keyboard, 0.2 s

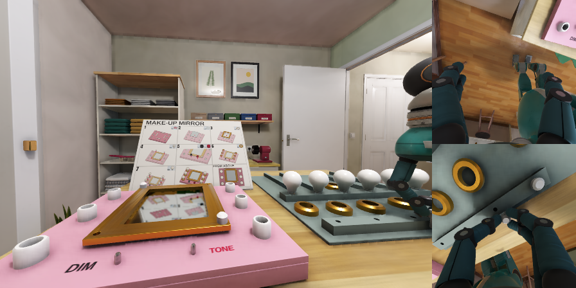R 386 124 255, 0 100 0, 90 0 -43, 7, tips 0 -12 145, 12 11 146, -12 13 146. L -358 -47 15, 0 100 0, 94 0 34, 126, tips 0 75 145, 12 -74 147, -12 -74 147. Base. Head -20 2. Camera 171, 0 3 100, 100 0 0

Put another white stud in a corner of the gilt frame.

R> a7 r21 w1 q1 x7 middle 0 -1 0
